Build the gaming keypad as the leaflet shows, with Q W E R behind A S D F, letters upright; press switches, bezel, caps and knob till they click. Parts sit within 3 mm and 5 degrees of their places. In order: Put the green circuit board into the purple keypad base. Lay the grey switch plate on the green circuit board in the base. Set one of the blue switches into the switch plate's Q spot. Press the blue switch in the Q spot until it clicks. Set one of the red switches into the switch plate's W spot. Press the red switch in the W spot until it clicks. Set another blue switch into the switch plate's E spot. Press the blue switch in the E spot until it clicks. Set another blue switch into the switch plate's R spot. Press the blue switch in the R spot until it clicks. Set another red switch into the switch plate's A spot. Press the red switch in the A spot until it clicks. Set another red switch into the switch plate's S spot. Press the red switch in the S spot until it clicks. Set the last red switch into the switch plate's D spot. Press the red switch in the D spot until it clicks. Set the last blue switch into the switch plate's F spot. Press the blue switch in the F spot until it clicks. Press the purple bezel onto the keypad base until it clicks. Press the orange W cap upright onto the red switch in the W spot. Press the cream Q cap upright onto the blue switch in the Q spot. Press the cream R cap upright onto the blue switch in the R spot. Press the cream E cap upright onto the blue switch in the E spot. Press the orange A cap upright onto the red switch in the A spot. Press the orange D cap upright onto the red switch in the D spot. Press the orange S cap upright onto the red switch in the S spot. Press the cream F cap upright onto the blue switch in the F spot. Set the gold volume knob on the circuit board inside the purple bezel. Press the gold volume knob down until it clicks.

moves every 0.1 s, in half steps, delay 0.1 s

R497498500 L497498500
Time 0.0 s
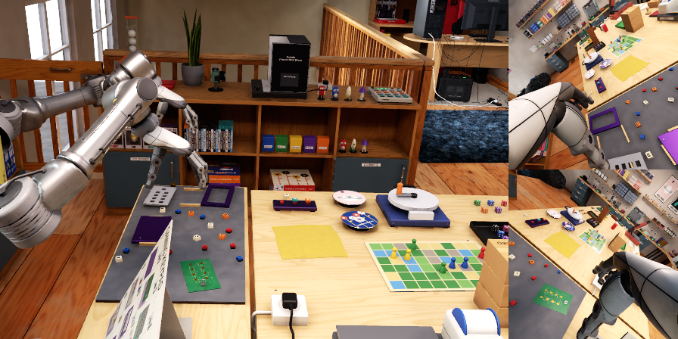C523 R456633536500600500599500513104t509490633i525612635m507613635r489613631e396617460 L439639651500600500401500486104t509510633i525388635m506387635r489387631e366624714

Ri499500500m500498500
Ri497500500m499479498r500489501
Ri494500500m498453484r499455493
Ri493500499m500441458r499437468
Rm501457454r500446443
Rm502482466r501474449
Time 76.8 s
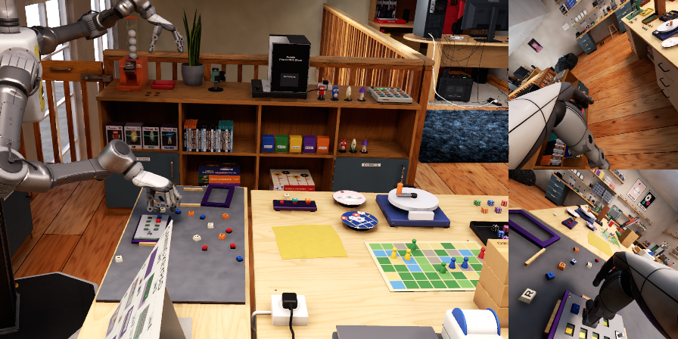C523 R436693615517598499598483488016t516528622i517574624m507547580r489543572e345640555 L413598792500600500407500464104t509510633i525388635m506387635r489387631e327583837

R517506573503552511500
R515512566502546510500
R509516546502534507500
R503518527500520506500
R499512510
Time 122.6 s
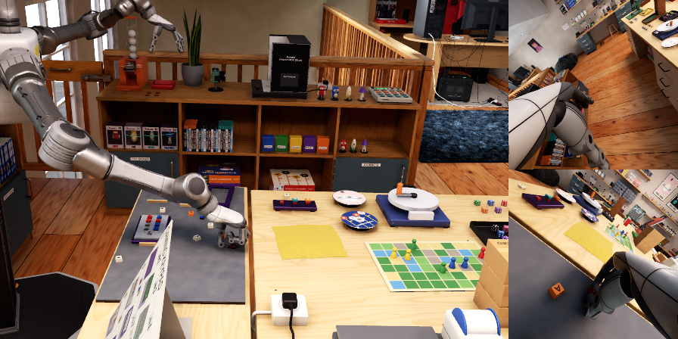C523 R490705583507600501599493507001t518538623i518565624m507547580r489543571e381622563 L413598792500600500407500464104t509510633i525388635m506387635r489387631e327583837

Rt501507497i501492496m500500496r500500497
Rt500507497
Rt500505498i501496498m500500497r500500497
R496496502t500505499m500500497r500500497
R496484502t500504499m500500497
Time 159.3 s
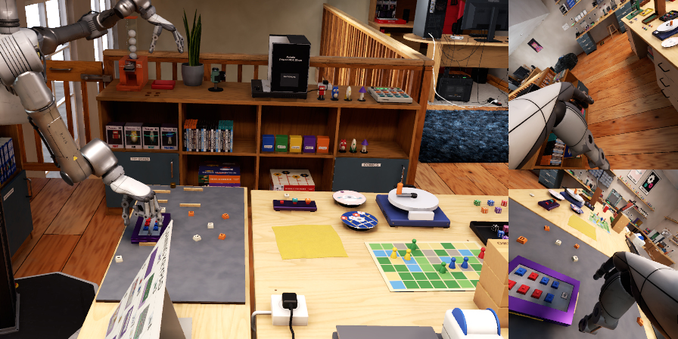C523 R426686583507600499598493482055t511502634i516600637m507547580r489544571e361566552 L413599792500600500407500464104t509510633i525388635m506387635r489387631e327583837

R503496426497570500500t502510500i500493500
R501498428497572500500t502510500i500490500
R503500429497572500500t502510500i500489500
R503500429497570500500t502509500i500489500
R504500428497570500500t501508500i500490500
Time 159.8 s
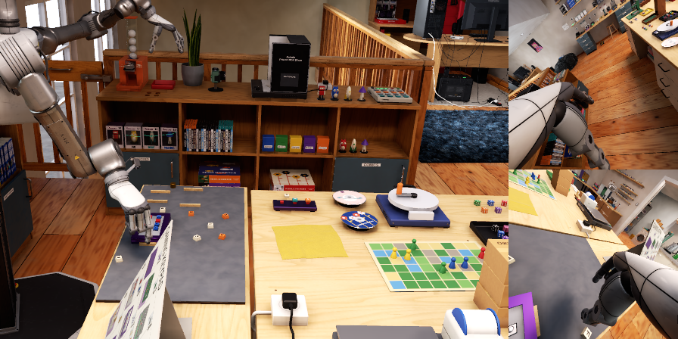C523 R427685562505600496563494422033t513518634i516588636m507547580r489544571e363567552 L414599792500600500407500464104t509510633i525388635m506387635r489387631e327583837

R504502428497572500500t500502500
R504504428499572501500t500509498i501487498m500500499r500500499
R504506428499570501500t500498500i500498500m500500501r500499500
R504510428496570502500t500500501i500498500
R504512430496570502500t500507499i500491498m500500499r500500499e540544510
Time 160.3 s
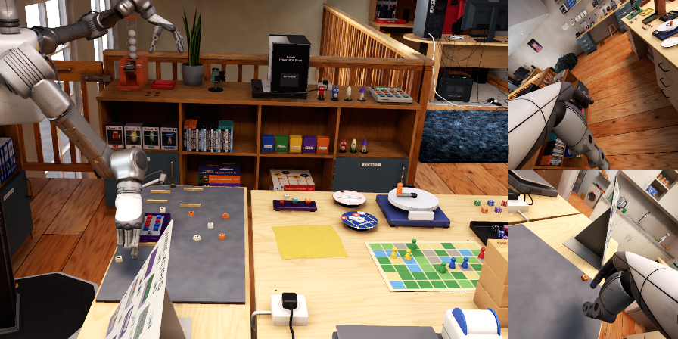C523 R428686544501600494509494401017t515528633i517574635m507547580r489544571e367574553 L414599792500600500407500464104t509510633i525388635m506387635r489387631e327583837

R503518435499566501500t502524493i503475492m500500496r500500497
R505520442500558500500t500504499i500498499m500500499r501500500
R503524459497542500500t499492502i499511503m500500502r500500502
R502520477497524500500m500500502r500500502
R500512492m500500501
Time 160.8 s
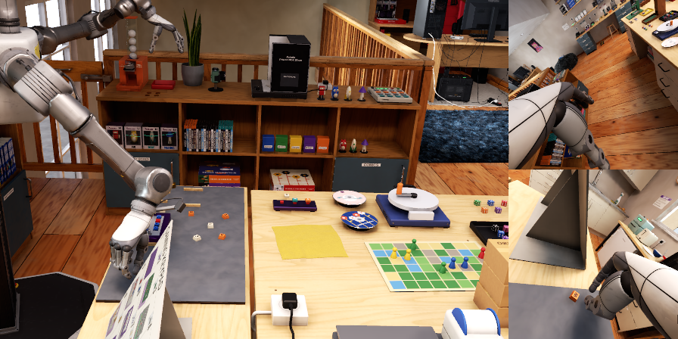C523 R429692526496600495453494412000t517538631i518562632m507547578r489543570e376585555 L414599792500600500407500464104t509510633i525388635m506387635r489387631e327583837

hold
hold
hold
R507516495t501504500i500497500
R517534491t501506500i500494500
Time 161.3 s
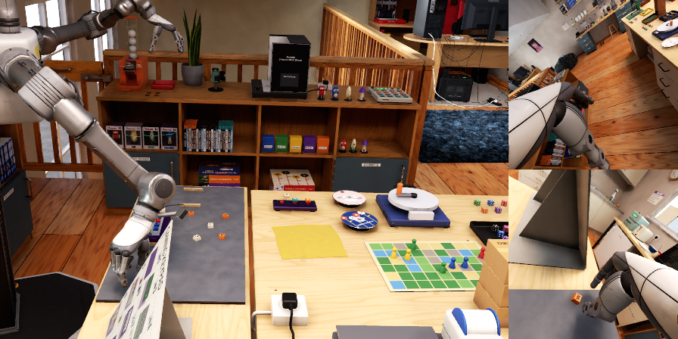C523 R429694524496600494447493415018t515527634i517575636m507547580r489543571e377587555 L413599792500600500407500464104t509510633i525388635m506387635r489387631e327583837

R511536494499500499500t501506500
R503526500t501505500i500494500
R497512500t501504500i500494500
Rt501504500i501494500
Rt501504500i501493500
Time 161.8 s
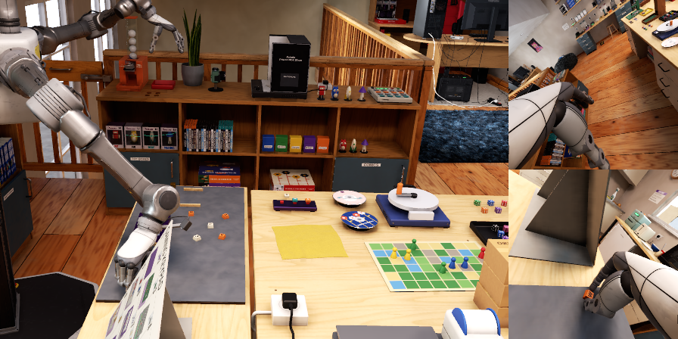C523 R432702523496600494447493415008t516534634i517568636m507547580r489543571e380594557 L414599792500600500407500464104t509510633i525388635m506387635r489387631e327583837

Rt500502500
Rt500504499i500495498
Rt501509497i501491496m500500497r500500497
Rt501512496i502488495
Rt501512496i502489496m500500496r500500497
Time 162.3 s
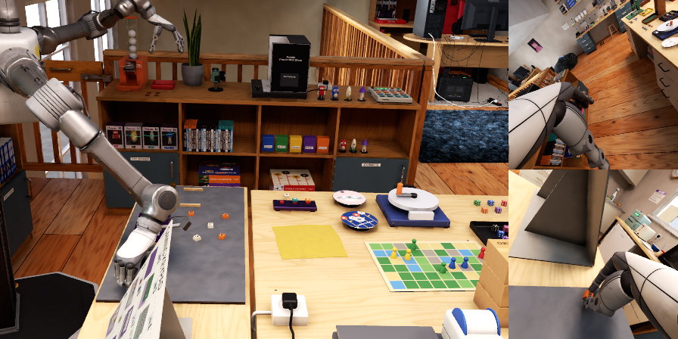C523 R432702523496600494447493415003t516536635i517563636m507547580r489543571e380594557 L414599792500600500407500464104t509510633i525388635m506387635r489387631e327583837

R497496503t501512496i502488496m500500497r500500497
R497482503t501512496m500500497r500500497
R499466510t501512496m500500497r500500497
R496456543500494500500t501512497m500500497r500501497
R495454579501486499500
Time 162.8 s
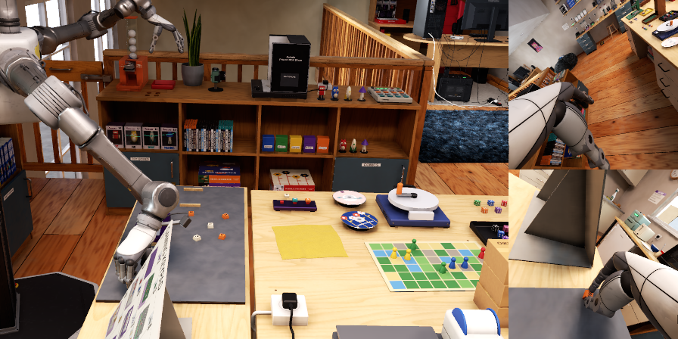C523 R432699524496600493448493415002t516537634i517563635m507547574r489543566e379592556 L414599792500600500407500464104t509510633i525388635m506387635r489387631e327583837

R497460606503480500500t501512497m500500497r500501497
R496472616501478501500
R497482622501478501500t501512496m500500497r500501498
R497486625501478501500
R495490626501478501500t501512496m500501497r500501499e523512513
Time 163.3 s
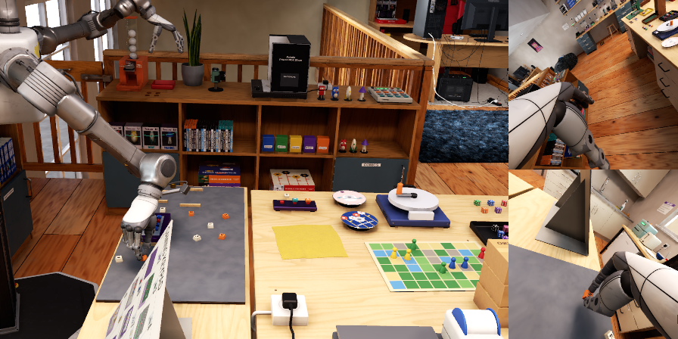C523 R431690550498600493463493407002t516537634i517563635m507548570r489545562e377584556 L413599792500600500407500464104t509510633i525388635m506387635r489387631e327583837

R495492626503478500500e530518517
R497496628503476500500e538530524
R494498628501476501500
R495502626501478501500
R497502625501478501500e540570531
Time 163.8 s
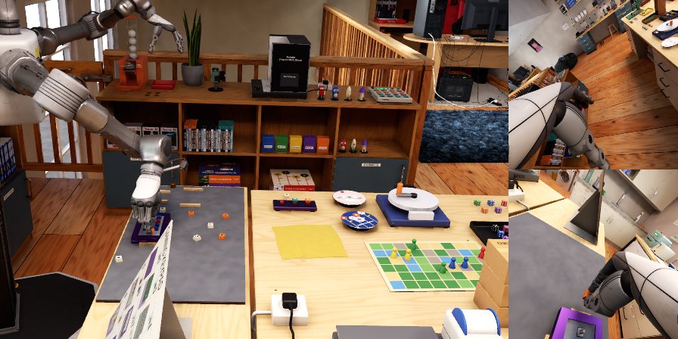C523 R431689580499600494481494402003t516537634i517563635m507549568r489546561e385590560 L413599792500600500407500464104t509510633i525388635m506387635r489387631e327584837

R496508616501478501500e532592533
R494514601501482501500e527588533
R494520568501488499500e520568529
R497518536501494499500e511540518
R496512513
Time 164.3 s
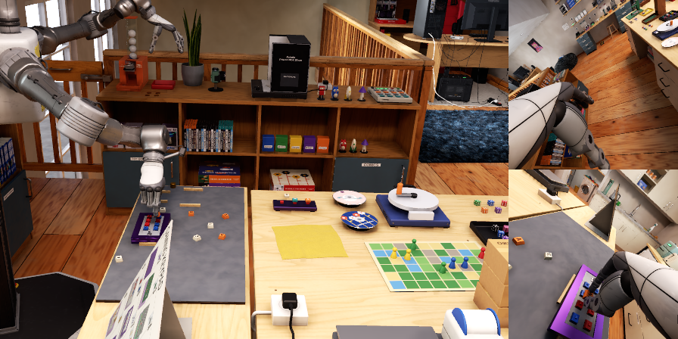C523 R430691611500600494500494400003t516537634i517563635m507549568r489546561e393609568 L414599792500600500407500464104t509510633i525388635m506387635r489387631e327583837

hold
hold
hold
R500500500
R503502500500498500500
R501504499
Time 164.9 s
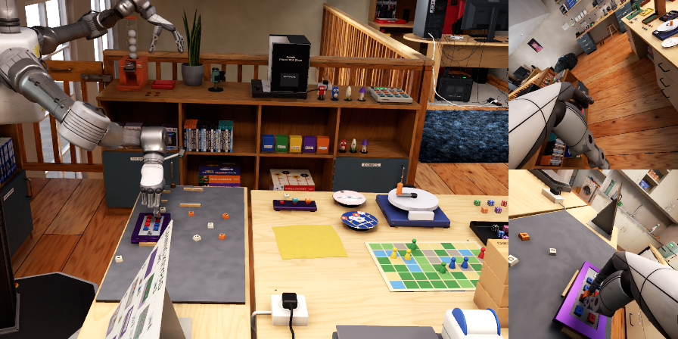C523 R430693612500600495501495400003t516537634i517563635m507549568r489546561e393611569 L413599792500600500407500464104t509510633i525388635m506387635r489387631e327583837

R500504500
R497504500
R497504500
R497504500
R497504500
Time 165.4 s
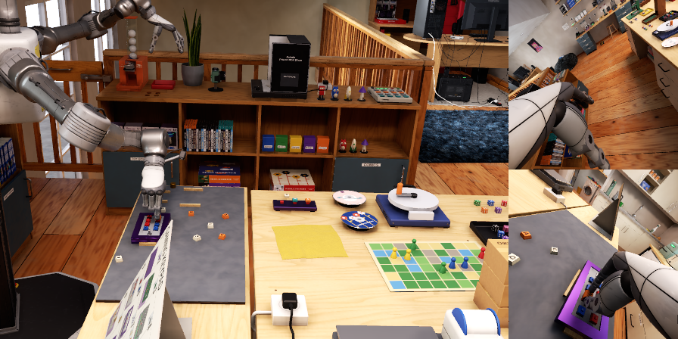C523 R431695612500600495502495400003t516537634i517563635m507549568r489546561e393612569 L413599792500600500407500464104t509510633i525388635m506387635r489387631e327583837

hold
hold
R499504501
R499510501
R497512500
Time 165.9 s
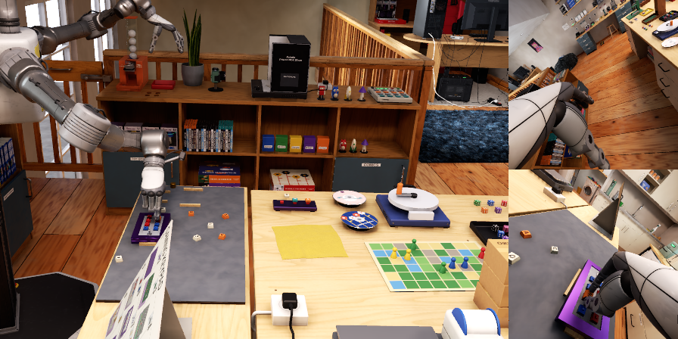C523 R431695612500600495502495400003t516537634i517563635m507549568r489546561e393612569 L413599792500600500407500464104t509510633i525388635m506387635r489387631e327583837

R497516500
R500518500
R499518499
R499518499t501511497r500501499
R499516499
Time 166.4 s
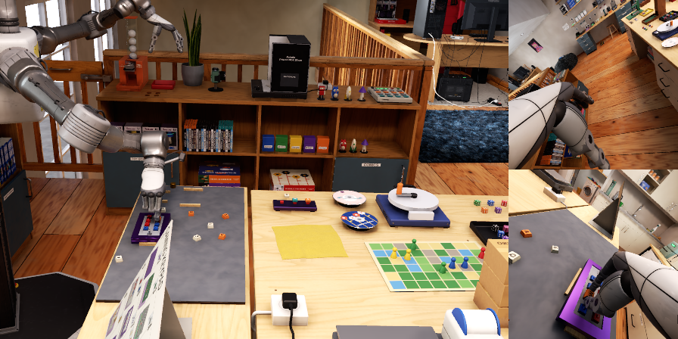C523 R431696612501600494502494400003t516537634i517563636m507549568r489546561e393613570 L413599792500600500407500464104t509510633i525388635m506387635r489387631e327583837

R499510499
R499502499
R499496499
R499494499
R497494500
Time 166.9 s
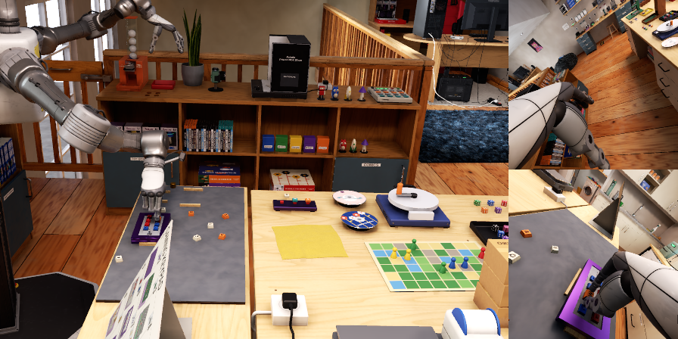C523 R431696612500600495502495400003t516536634i517563635m507549567r489547560e393613569 L414599792500600500407500464104t509510633i525388635m506387635r489387631e327583837

Rt501512496
Rt501512496
Rt501512496
Rt501509498i501491498
R500496500t500503499i500497499
R499494501t500499500i500500499
R499494501i500501500
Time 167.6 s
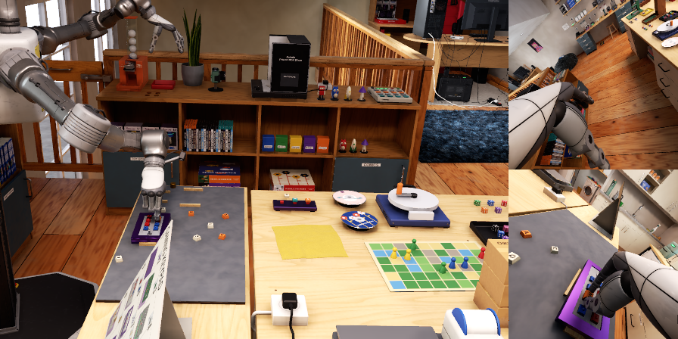C523 R431695612500600495502495400004t516536634i517563636m507549567r489547560e393612569 L413598792500600500407500464104t509510633i525388635m506387635r489387631e327583837

R497492500t500499500i500501500
R499484499t500499500i500501500
R503474500500494500500t500497500i500503500
R518474501500476500500t499494500i499508500m500499505r500498504
R535480500500456500500t499492500i499510500r500497507
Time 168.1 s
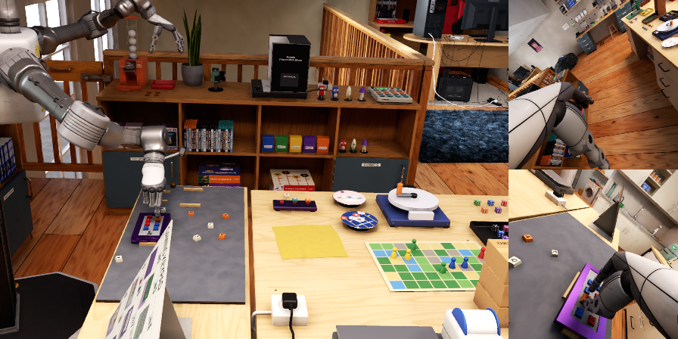C523 R432691612500600495506495400008t516533634i517566636m507549567r489547560e393610569 L413599792500600500407500464104t509510633i525388635m506387635r489387631e327583837

R550486499500440500500t499495500m500499508r500498508
R559490498500430500500r500499506
R564494499500426497500t500499500m499501504r500500505e487466482
R564496499500424497500m499500502
R562498500500424497500m500500502r500500502
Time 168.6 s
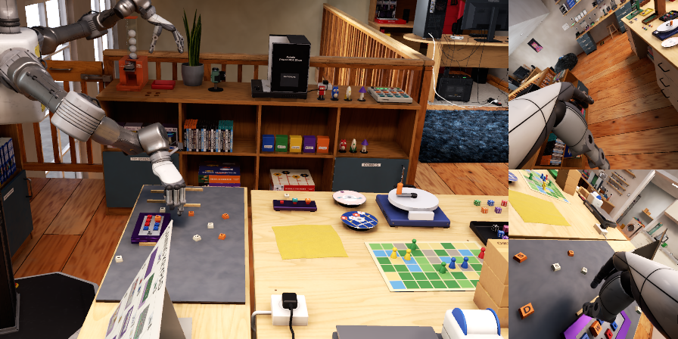C523 R447689612502600495560495420018t515527634i516575635m507548576r489544570e391603565 L413599792500600500407500464104t509510633i525388635m506387635r489387631e327583837

R562500497501424496500m500500502
R562502497503424497500m500500502
R561504496503424497500m500500502
R559510498503426497500m500500502e494488495
R555514496503434497500e500498500
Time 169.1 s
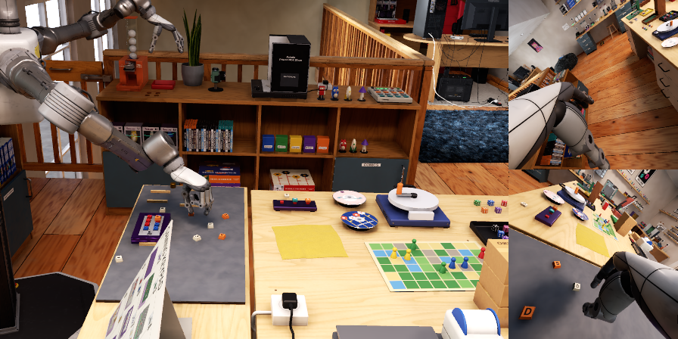C523 R464690612505600497597494477018t515527634i516575635m507547579r489544571e386597561 L413598792500600500407500464104t509510633i525388635m506387635r489387631e327583837

R540516498503452497500e503508503
R523518499503470497500e504514504
R508510500
R500502500501496499500
hold
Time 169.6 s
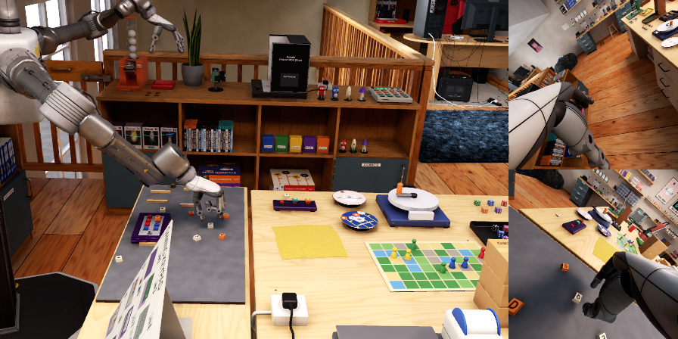C523 R472694611506600500599494508018t515527634i516575635m507547580r489544571e386597561 L414599792500600500407500464104t509510633i525388635m506387635r489387631e327583837

hold
R498514509501512499500t500502500i500498500
R496532516501522499500t501505500i500495500
R495536514500518500500i500495500
R496526507t501504500i500495500
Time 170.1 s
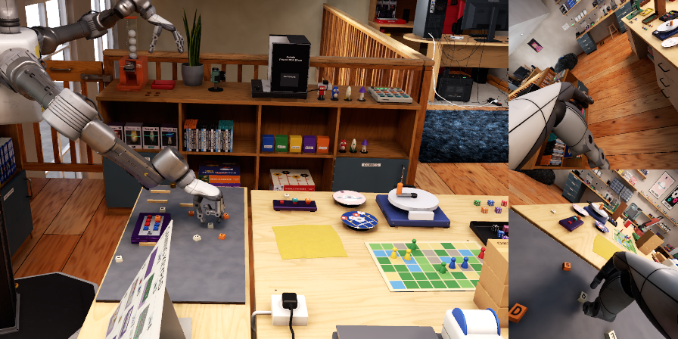C523 R472699613507600501600493499014t515529634i516572636m507547580r489544571e387601562 L413599792500600500407500464104t509510633i525388635m506387635r489387631e327583837

R497512503t500504500i500495500
R497502500i500495500
Rt501503500i501494500
Rt501504500i501494500
Ri501494500
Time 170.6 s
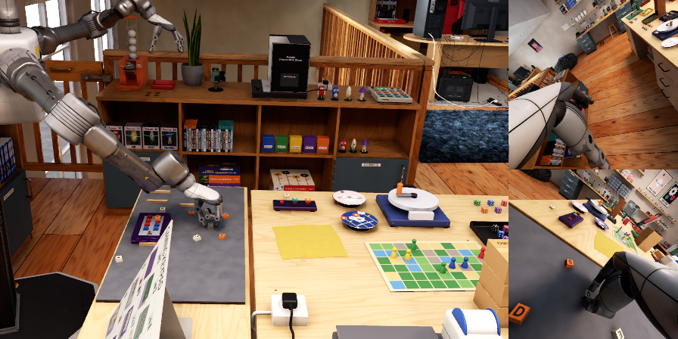C523 R472702613507600500600493497006t516534634i517566636m507547580r489544571e388605563 L413598792500600500407500464104t509510633i525388635m506387635r489387631e327583837

Rt499500500i500498499
Rt500504499i500494498m500500499r500500499
Rt501509497i501491496m500500496r500500497
R497496500t501512496i502489496
R496482502t501512496r500500497
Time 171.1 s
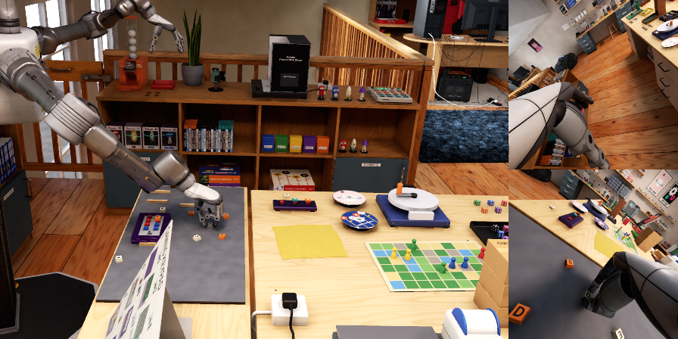C523 R472702613507600500600493497004t516535634i517562635m507547579r489544570e388605563 L414599792500600500407500464104t509510633i525388635m506387635r489387631e327583837

R496468502499494499500t501512497m500500497r500500497
R486460503499472499500t501511497m500500497r500500497
R475460504500448500500t501511497m500500497r500500497
R466466501501432501500t501511497m500500497r500501497
R462476503501424501500t501512497m500500497r500501497
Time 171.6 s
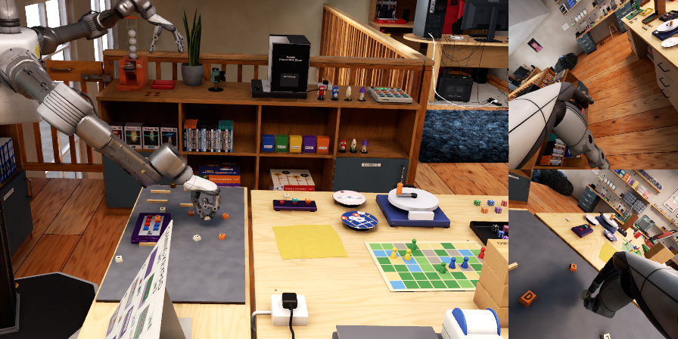C523 R469694614507600501597493523003t516536634i517562635m507548573r489544565e385598560 L413599792500600500407500464104t509510633i525388635m506387635r489387631e327583837

R462482503501420501500t501512497m500500497r500501497
R463486504501420501500t501512497m500500497r500501497
R463486504503420500500t501511497m500500497e518470513
R462488503501420501500t501511497m500501498r500501499e519490515
R459492503500420503500t501511497m500501498e526500519
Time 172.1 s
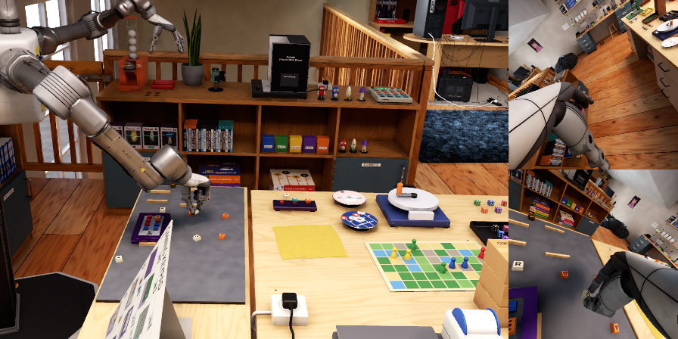C523 R459690615505600505557493582003t516536634i517562635m507548569r489546561e384587560 L414599792500600500407500464104t509510633i525388635m506387635r489387631e327583837

R461492504500420503500t501511497
R463492504500420503500t501511496
R462498506500420503500t501511496
R463496507499420501500t501511496
R462496506499420501500t501511497
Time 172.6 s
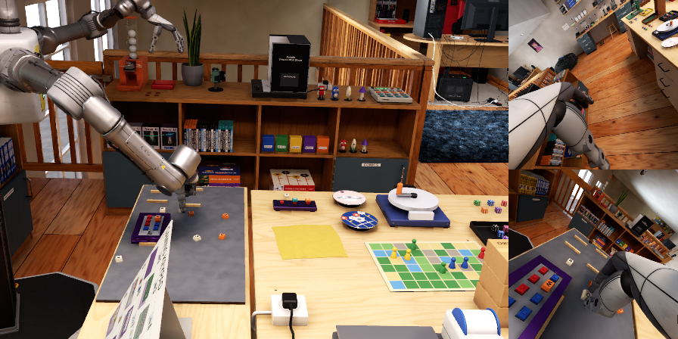C523 R449689617501600507488493599003t516536634i517562635m507549567r489546560e391589564 L414599792500600500407500464104t509510633i525388635m506387635r489387631e327583837

R461496504497420503500t501511497
R462498506497420503500t501511497
R463498507499420501500t501512497e544506543
R463500507499420501500t501512497
R462500509499418501500t501512497
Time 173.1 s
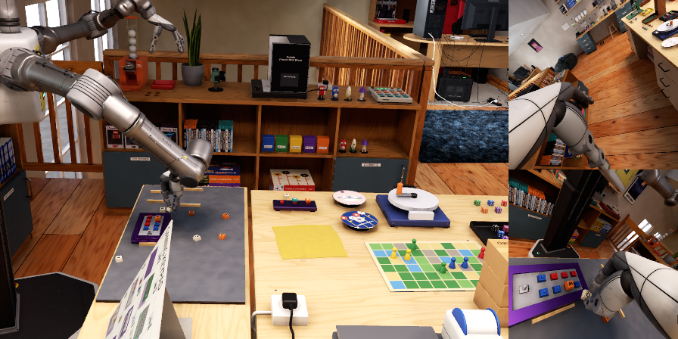C523 R440689618497600505425494566003t516536634i517562635m507549567r489546560e399591572 L414598792500600500407500464104t509510633i525388635m506387635r489387631e327583837

R461502507497420503500t501511497
R465504506497424500500t501511496
R468508506497432500500t501511496
R476512505497452500500t501512496
R487516505499474501500t501511497
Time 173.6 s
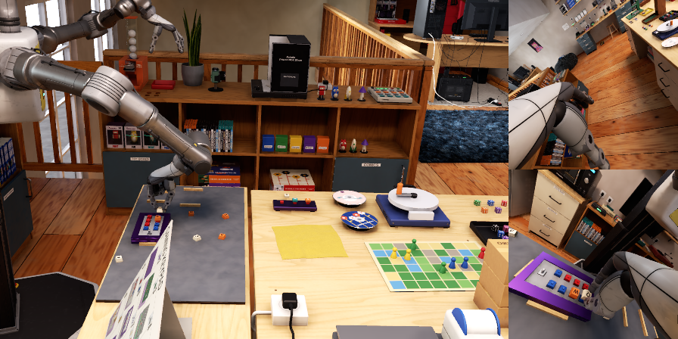C523 R432690619495600502401495511003t516536634i517562635m507549567r489546560e406590580 L414599792500600500407500464104t509510633i525388635m506387635r489387631e327583837

R493512502499490501500t501511497
R497504500499496501500t501511497
R497498500t501512497
Rt501512497
Rt501512497
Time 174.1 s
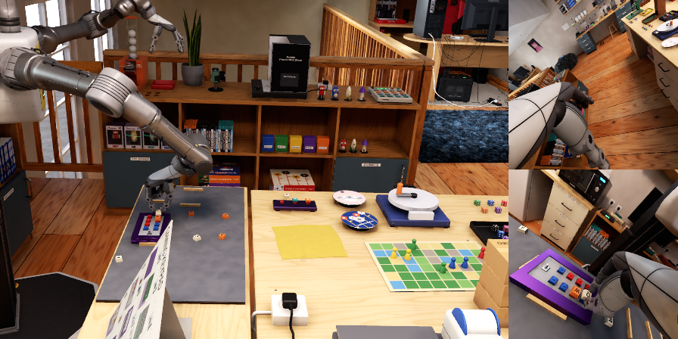C523 R430693619494600500400494498003t516536634i517562635m507549567r489546560e408592582 L414599792500600500407500464104t509510633i525388635m506387635r489387631e327583837

R499498504t501512496
R497498506500502497500t501512496
R497500506t501512496
Rt501511497
R497500500t501511497
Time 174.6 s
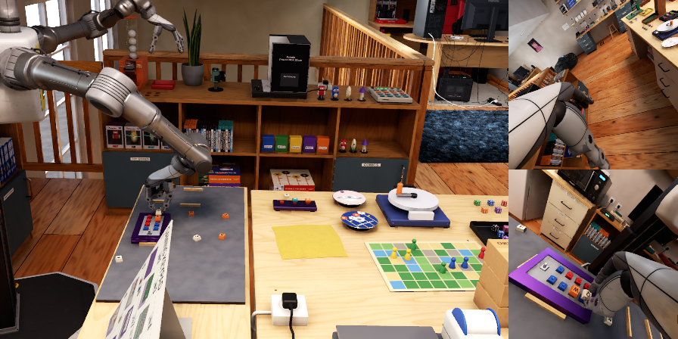C523 R430693620495600500400495499003t516536634i517562635m507549567r489546560e408592582 L414599792500600500407500464104t509510633i525388635m506387635r489387631e327583837

R497502500t501511497
R497504500t501511497
R499504501t501511496
R499504501t501512496
R497504500t501512496
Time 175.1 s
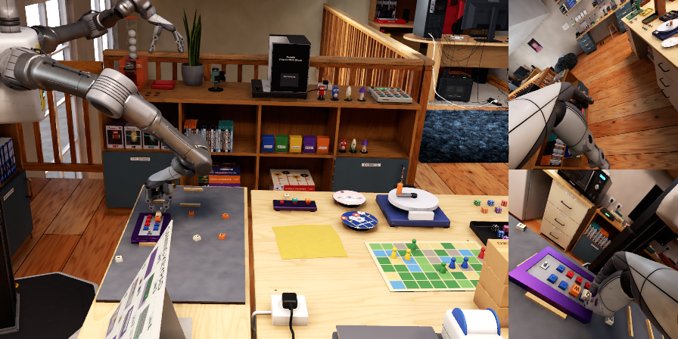C523 R430694620495600500400495499003t516536634i517562635m507549567r489546560e408592583 L413599792500600500407500464104t509510633i525388635m506387635r489387631e327583837

Rt501511497
Rt501511497
Rt501511497
Rt501512497
Rt501512497
R497504500t501512496
R497508500t501512496
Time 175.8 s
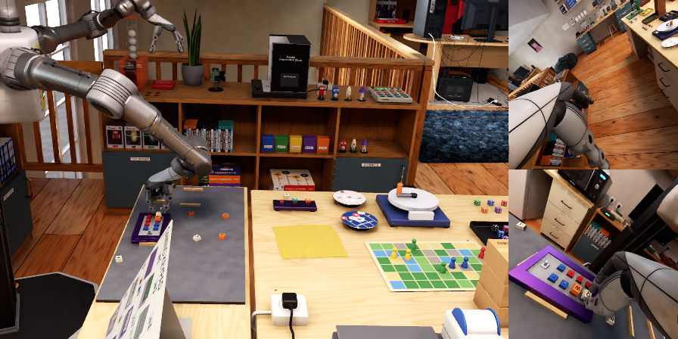C523 R430695620495600500400495499003t516536634i517562635m507549567r489546560e408593583 L413599792500600500407500464104t509510633i525388635m506387635r489387631e327583837

R497512500t501511496
R497516500t501511497
R497516500t501511497
R497516500t501511497
hold
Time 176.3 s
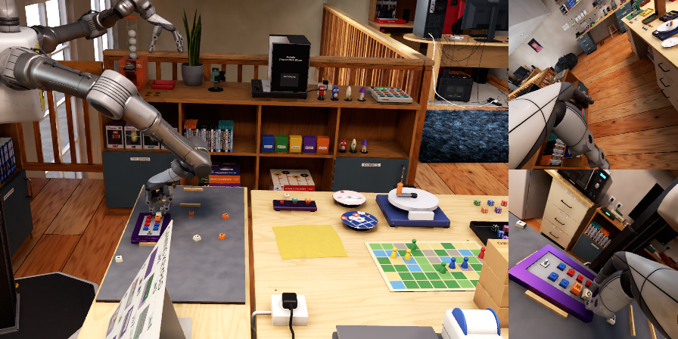C523 R430696620495600500400495499003t516536634i517562635m507549567r489546560e408594583 L413598792500600500407500464104t509510633i525388635m506387635r489387631e327583837

hold
R499508499
R497500497
R496496499t501510497i502488496
R497492500t501511497
hold
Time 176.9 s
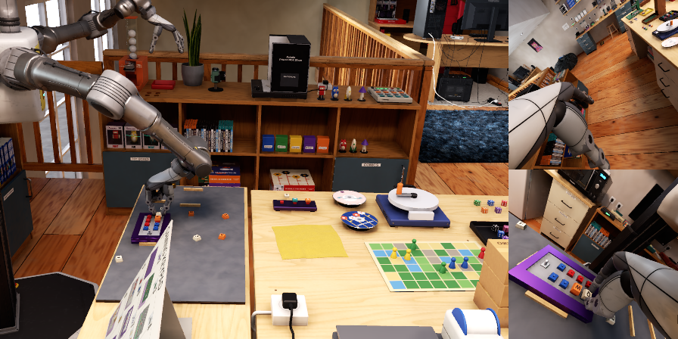C523 R430695620495600500400495499003t516536634i518562635m507549567r489546560e408593583 L414599792500600500407500464104t509510633i525388635m506387635r489387631e327583837

hold
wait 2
R497494500t501509498i501492498
Rt500503499i500497499
R497494500t500499500i500501500
R497490500
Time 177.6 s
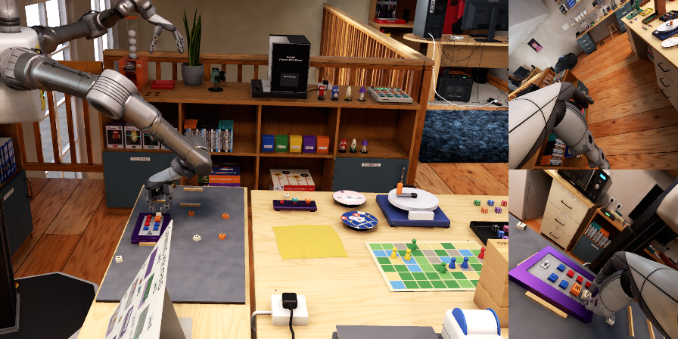C523 R430695620495600500400495499004t516535634i517562635m507549567r489546560e408593583 L414599792500600500407500464104t509510633i525388635m506387635r489387631e327583837

R497482503t500499500i500501500e506486505
R498474509t500499500i500502500m500500501e504484504
R497474536500498500500t499495500i499507500m500500502r500498505e511494518
R497482565t499492500i499511500m500498508r500497507
R498496591500498503500m500499505r500498508
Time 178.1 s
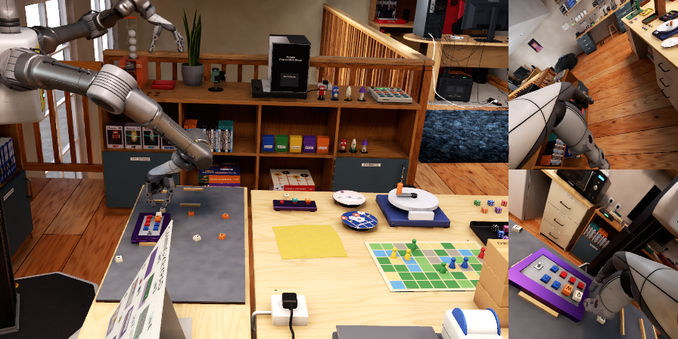C523 R430690625495600500400495499010t515532634i517567635m507549569r489545563e408590583 L413598792500600500407500464104t509510633i525388635m506387635r489387631e327583837

R498508599500498503500m500499508r500499506
R498518577m499500506r500500504
R496522543
R496514513500500500500
R497504503m500500502
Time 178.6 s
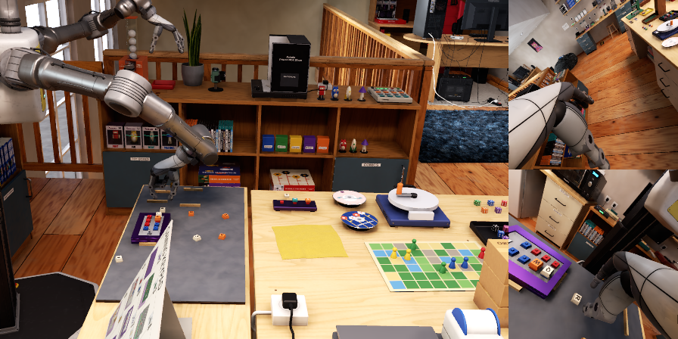C523 R430693643494600500400494498018t515526634i517575635m507547579r489543571e416595595 L414599792500600500407500464104t509510633i525388635m506387635r489387631e327583837

Rm500500501
hold
R499502499t500501500
R499516486500498500500t501504500i500496500
R499532477501498501500
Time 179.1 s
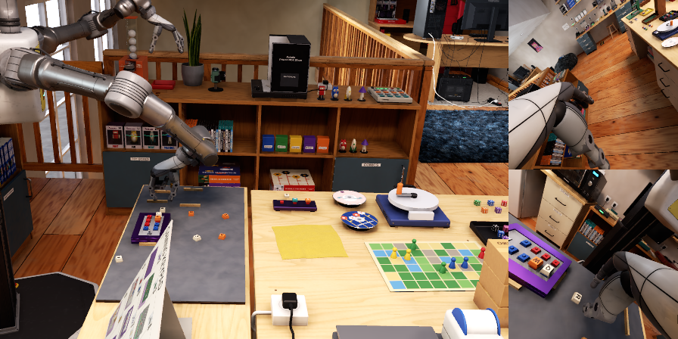C523 R430695643493600500400493497018t515527634i517575635m506547580r489543571e416596596 L413599792500600500407500464104t509510633i525388635m506387635r489387631e327583837

R499534483t501504500i500496500
R498526493t501503500i500496500
R499514499t501503500i500496500
Rt501503500i500496500
Rt501503500i500495500
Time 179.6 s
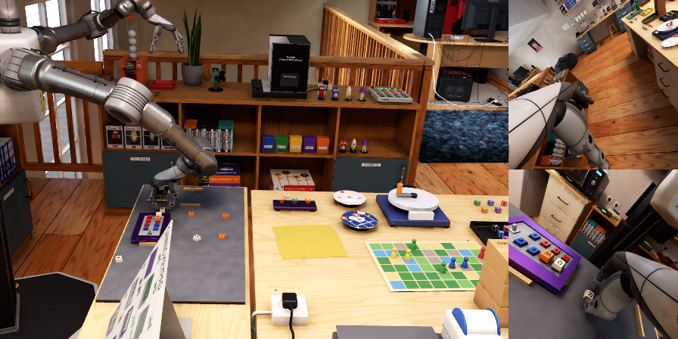C523 R430702640493600500400493497009t516532634i517568635m506547580r489543571e416601596 L414599792500600500407500464104t509510633i525388635m506387635r489387631e327583837

Rt501503500i500495500
R497498500t500503500i500495500
Rt500503500i500495500
Rt500501500i500498499
Rt500505499i501494498m500500499r500500499
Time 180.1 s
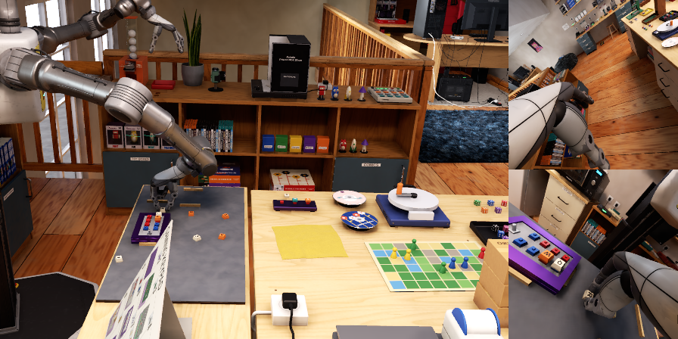C523 R430702640493600500400493497004t516535634i517563636m506547580r489543571e416601596 L413599792500600500407500464104t509510633i525388635m506387635r489387631e327583837

R497496500t501509497i502490496m500500496r500500497
R497482500t501511496i502490496
R498468496500504500500t501512496i502489496r500500497
R499456480500524500500t501512497i501490497m500500497r500500497
R500454459500544500500t501511497m500500497r500500497
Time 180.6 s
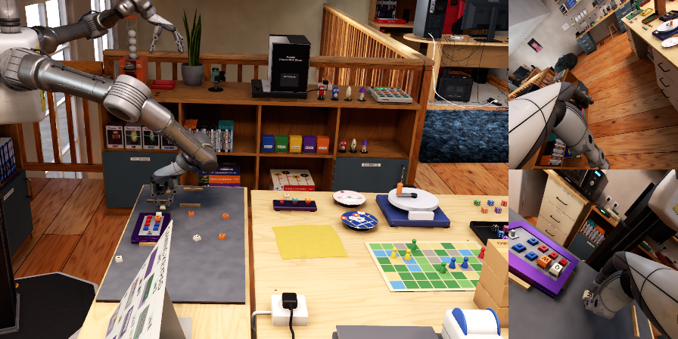C523 R430697639493600500400493500002t516536634i518562635m507547576r489543568e415599595 L414599792500600500407500464104t509510633i525388635m506387635r489387631e327583837

R498462443501560499500t501511497m500500497r500500497e459468430
R499474436501572499500t501511497m500500497r500501497
R501482433500576500500
R500486432500576500500t501511497m500500497r500501497
R500490435501576499500t501511497m500500497r500501498
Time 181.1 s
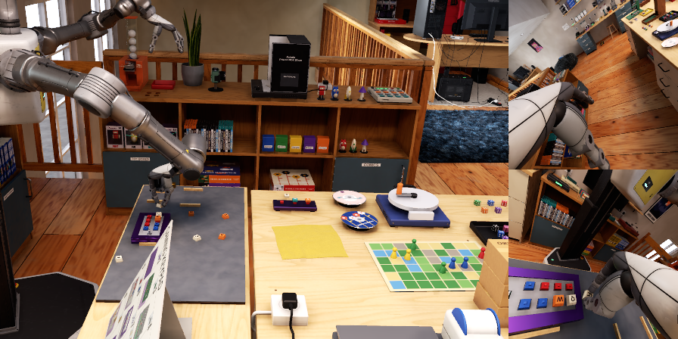C523 R431690624495600504417494556002t516536634i517562635m507547572r489544563e402590576 L413598792500600500407500464104t509510633i525388635m506387635r489387631e327583837

R499494434500576497500t501511497m500500497r500501498
R500498432500576497500t501511497m500501497r500501499
R500500435501576499500t501511497r500502499
R499504439500570500500t501511497
R499510445499562499500t501511497
